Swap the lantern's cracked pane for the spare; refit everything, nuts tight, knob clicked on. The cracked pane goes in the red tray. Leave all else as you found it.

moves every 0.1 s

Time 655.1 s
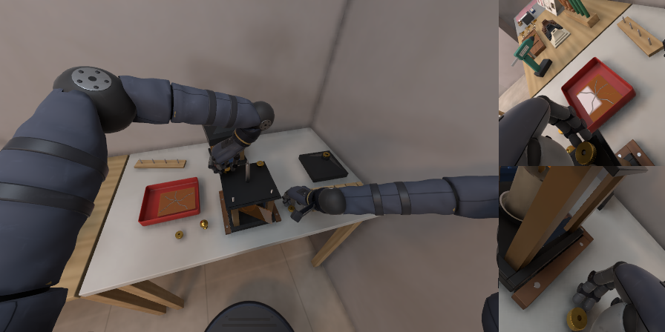C545 R537644337501600504454497589034t515522624i524571625m506571625r490540566l479539559e615558289 L477603350500600501600500502029t515475625i523432625m506432625r490457556l478458551e438528313 E500545

L500500500500555500500m500498500r501503504l500501503e473481491
L500500500500555500500i500499500r500502506l501502506
L500500500500555501500
L500500500500555500500l500500503e458492487
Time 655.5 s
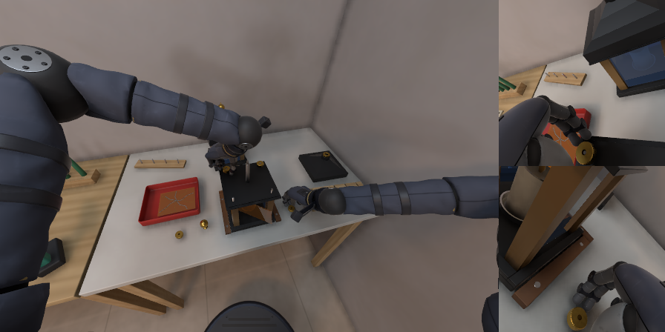C545 R538645337501600504454497589034t515522624i524571625m506571625r490540566l479539559e615558289 L477603350500600500570500428031t515476625i523431625m506430625r490460562l479460557e425522309 E500545

L499500500500555500500r500500502l500500502
L499500500500555500500r500500502l500500502e452501483
L499501500500554500500t500494500i500503500m500504500r500500503
L500500500500553500500e458506481
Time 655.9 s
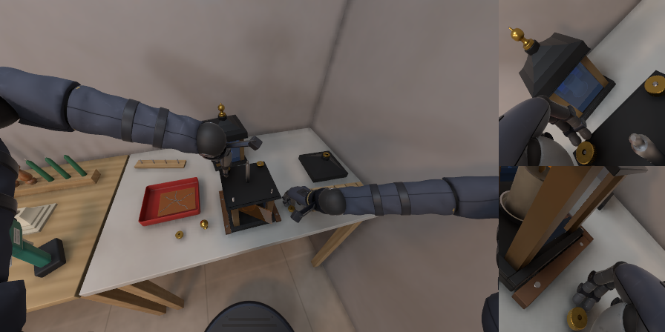C545 R538645337501600504454497589034t515522624i524571625m506571625r490540566l479539559e615558289 L477603350500600500496500400029t515475625i523431625m506431625r490460565l478460559e406522303 E500545

L500500501500546499500i500504500m500504500e471501483
Rt500499501 L500499502500527499500i500504500m500504500
Lt500497499i501500500m500501500
Lt502477492i499508497m500509496r500500498l500500499
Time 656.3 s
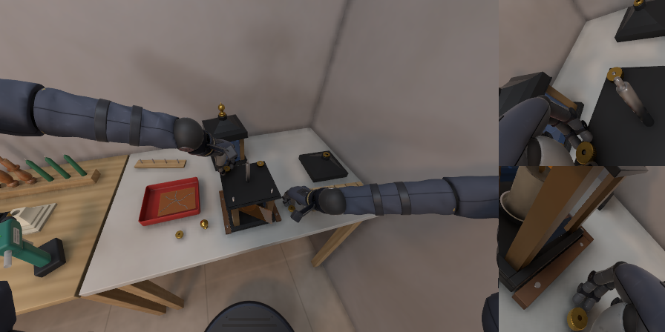C545 R538644337501600504454497589034t515522624i524571625m506571625r490540566l479539559e615558289 L478603350500600501454501411022t515472625i523435625m506435625r490460566l478460559e398522298 E500545

Lt504462482i498516494m500516492r500500497l501500497
L500501501500493500500e500504503
L500500502500473500500t504465484m499517493r500500497e509507510
L500500502500454500500t503467485r500500497l500500498
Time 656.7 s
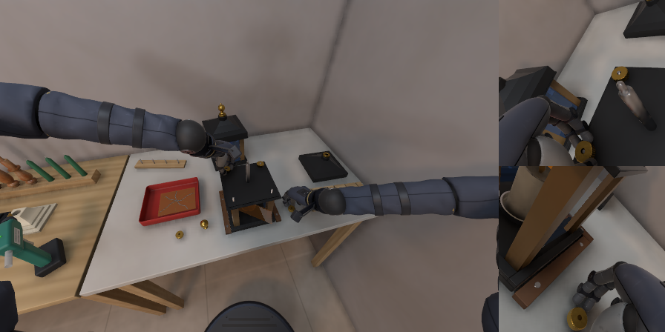C545 R538645337501600504454497589033t515523625i524571625m506571625r490540566l479539559e615558289 L477603350500600500469500405017t516468624i524437624m507435625r490460563l479460556e399524300 E500545

L500500502500445500500t502475490i498510497m499513495l500500498e540496519
Rt501498500 L499500502500443500500t501480493i498507498m500510496r500500497l500500498
L499500502500444500500t500481494i498506499m500509497l500499498e549498518
L499501502500444500500t500483495i498506499m500508497r500499497l500499498
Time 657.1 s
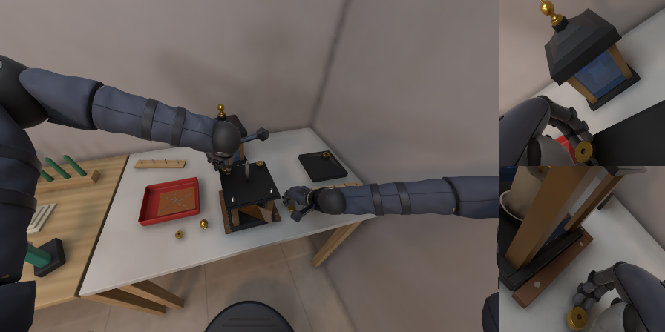C545 R537645337501600504454497589033t515523624i524571625m506571625r490540566l479539559e615558289 L477603350501600501547500412018t517469624i524437624m506436625r490460559l479460554e417523308 E500545

L499501501499444500500t499485495i499505499m500507497l500499498e545507514
L499501500499444500500t499487496i499503499m500505498r500499498l500499498
Rt500498500 L499501500499445501500t499490497i500502499m500504498r500499498e537509508
L499501500499445500500t499489497
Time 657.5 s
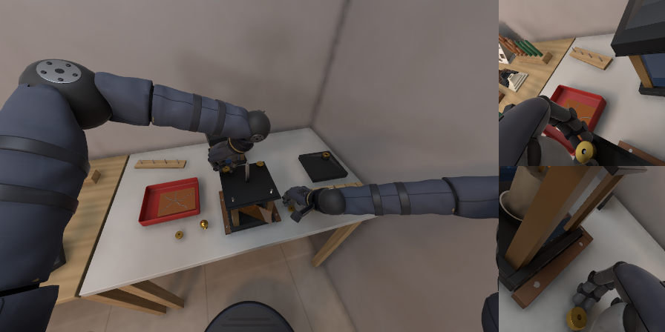C545 R537645337501600504454497589034t515522624i524571625m506571625r490540566l479539559e615558289 L477603350501600501597500474019t516470624i523436625m506436625r490459557l478459551e434527313 E500545

L499500500499445500500t499485496i499505499m500506498r500498499e524516506
L499501500499451500500t500480493i499508498m500509497
Rt499498501 L499501500499472500500t500477492m499510496
L499500499500491500500t500479493m499509497
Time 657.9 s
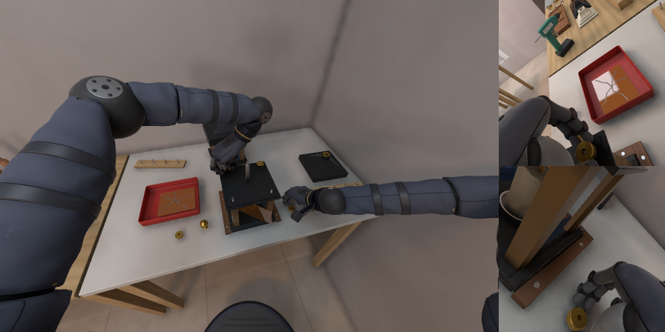C545 R537645337501600504454497589034t515522624i524571625m506571625r490540566l479539559e615558289 L477603350500600500592500538018t516469624i524437625m506436625r490457556l478458551e441533314 E500545

Lt500481494i499506498m500508497
Lt500483494m500506497
Lt500485495i499504499m500505498
L499498500t500486496e502495499
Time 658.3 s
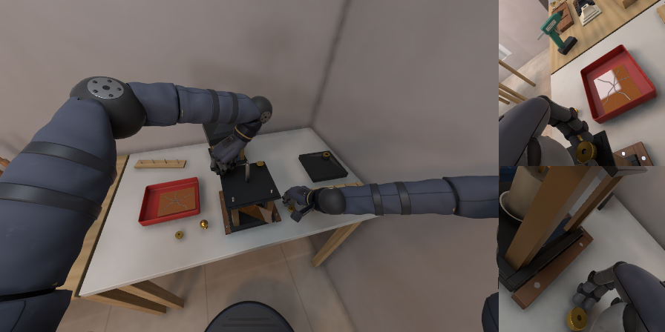C545 R537644337501600504454497589034t515522625i524571625m506571625r490540566l479539559e615558289 L477603350500600501592500539018t516469624i524437625m506436625r490457556l478458551e441533315 E500545

L499497500t500484495m500506498e503492498
Lt500482494i499505498
Rt500499500 L500499499t500483494
hold
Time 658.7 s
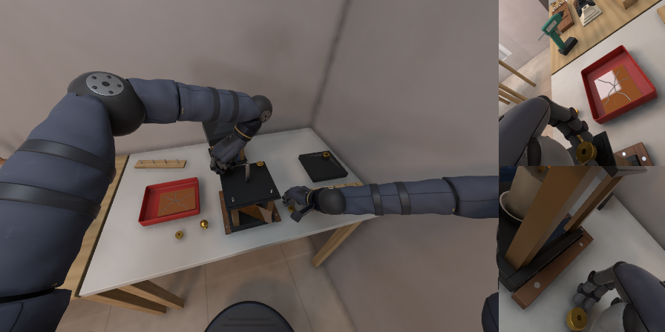C545 R537645337501600504454497589034t515522625i524571625m506571625r490540566l479539559e615558289 L477602350500600501592500539018t516469624i524436624m506436625r490457556l478458551e442531314 E500545

Lt500482494i499506498m500507497
L499496500t500478492i498509498m500510496
L499488499t501476491i498509497
L499481500500503499500
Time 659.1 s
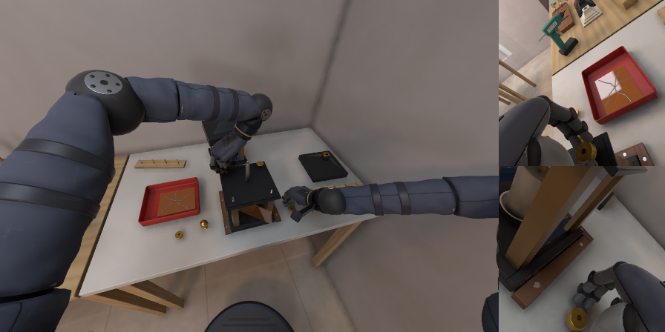C545 R537645337501600504454497589034t515522624i524571625m506571625r490540566l479539559e615558289 L477601350500600500592500539018t515469624i524436625m506436625r490457556l478458551e442530314 E500545

Rt499499500 L497480502500509499500t501478492
L495485505500517500500
L493494508500528500500
L491500510500536500500e484486494
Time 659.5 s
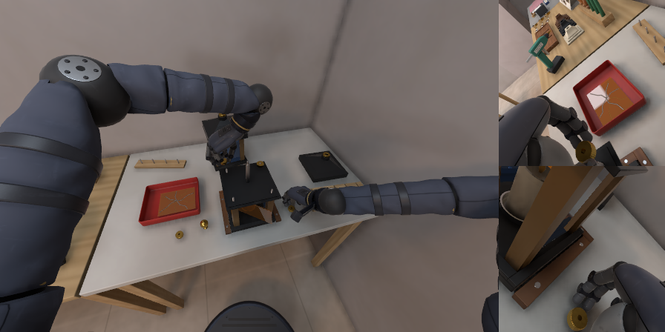C545 R537645337501600504454497589034t515522624i524571625m506571625r490540566l479539559e615558289 L475594352500600500599500516018t515468624i524436624m506436625r490457556l478458551e438525312 E500545

L490502511500539500500
R501498499t500499500 L489502511500540501500
R501485499 L489502511500540500500
R499470501500502500500 L490501511500539500500e467492490
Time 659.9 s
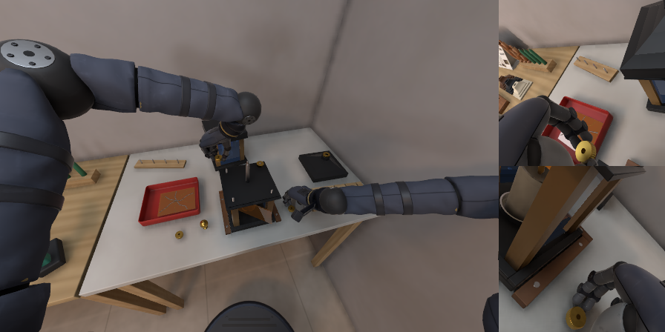C545 R538642337501600504454497589034t515521624i524571625m506571625r490540566l479539559e616557288 L471595356500600500591500458018t515468624i524436624m506436625r490457556l478458551e427521309 E500545

R496461502500508500500t500501500 L490500510501539500500e466493489
R493457503499516500500 L489500510501539500500e463497488
R489452506499524500500 L489502510500539500500e460502487
R487450508499529500500 L489506511500539500500e460507487
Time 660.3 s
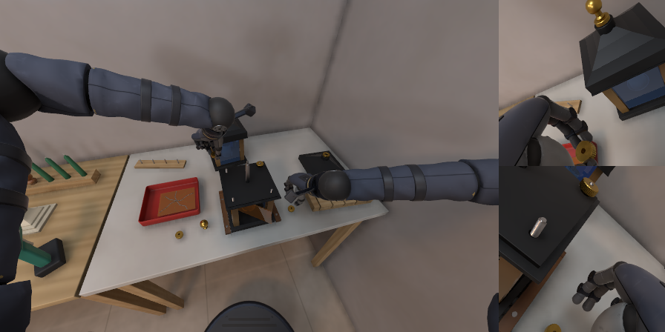C545 R535624339501600503475497597034t515522624i524571625m506571625r490540566l479539559e614549290 L466596361500600500553500415018t515468624i524436624m506436625r490457556l478458551e412520305 E500545

R486451509499532499500 L489513511500537500500e463514489
R485455510499533499500 L489521510500536499500e466518490
R485464510500534500500 L490530509500534499500e471522492
R485472510500535500500e457482525 L491538509501532499500t500479493e477526496
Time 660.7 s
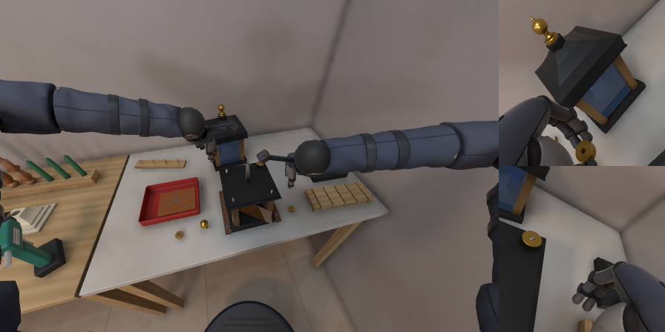C545 R530605342502600502522498597033t515522624i524571625m506571625r490540566l479539559e601539301 L462604365500600500502500400018t515468624i524436624m506436625r490457556l478458551e399527300 E500545

R485479510499536500500e455486524 L492547509501531499500e479538499
R485484510499536500500e455491522 L492554509500530500500e485542502
R484490510500536500500e453487518 L491558509500529500500t501480493e490545502
R484493510500536500500e450478512 L492556508500527499500t501481494i499508498e496539504
